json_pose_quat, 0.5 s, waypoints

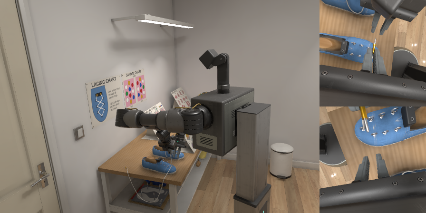R 461 -67 84, 2 38 -93, 96 25 12, 18. L 442 12 153, 20 -45 -87, -96 -27 -9, 5. Base. Camera -528 1070 852, 68 -69 -25, -73 -68 -7
{"right": {"position": [0.461, -0.067, 0.084], "rotation": [0.110, -0.594, -0.781, -0.157], "gripper": 0.018}, "left": {"position": [0.442, 0.012, 0.153], "rotation": [0.121, 0.762, -0.594, 0.227], "gripper": 0.005}, "base": [0.000, 0.000, 0.000]}

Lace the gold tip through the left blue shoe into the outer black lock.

{"right": {"position": [0.482, -0.090, 0.073], "rotation": [0.160, -0.586, -0.754, -0.250], "gripper": 0.036}, "left": {"position": [0.399, 0.063, 0.295], "rotation": [0.036, 0.811, -0.569, 0.129], "gripper": 0.000}}
